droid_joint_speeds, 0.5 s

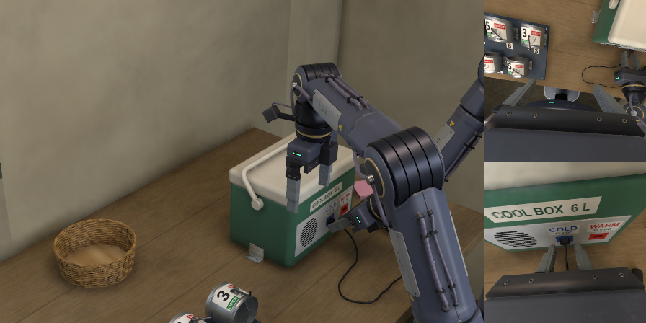R joints 12 26 4 131 -156 31 141, 495 -259 865, 74 -7 -67, -9 -100 0, 34. L joints -39 32 -2 71 -15 90 38, 446 0 1094, 0 0 -100, 0 -100 0, 110. Torso joints 461. Base. Camera -111 1084 1828, 48 -73 -48, -83 -56 2

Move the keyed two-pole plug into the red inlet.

[0.04, 0.03, 0.04, -0.03, 0.03, 0.00, -0.04, 1.00, 0.00, 0.00, 0.00, 0.00, 0.00, 0.00, 0.00, 0.00, 0.001, 0.000, 0.000, 0.000]
